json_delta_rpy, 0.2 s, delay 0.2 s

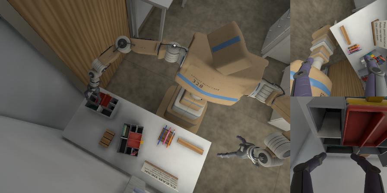R 459 -672 136, 62 3 -79, -5 100 0, 62, tips 0 -39 146, 0 39 147. L 371 211 383, -9 -27 -96, 90 -43 3, 126, tips 0 75 146, 0 -74 147. Base. Camera 592 -175 1316, -27 -14 -95, -45 89 0

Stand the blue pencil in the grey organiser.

{"right": {"position": {"x": -13.7, "y": 49.4, "z": 3.2}, "rotation": {"roll": 0.6, "pitch": 1.9, "yaw": 0.6}, "grip": 0.22, "thumb": {"thumb_x": 0.0, "thumb_y": 6.2, "thumb_z": 0.1}, "index": {"index_x": 0.0, "index_y": -7.0, "index_z": 0.1}}}
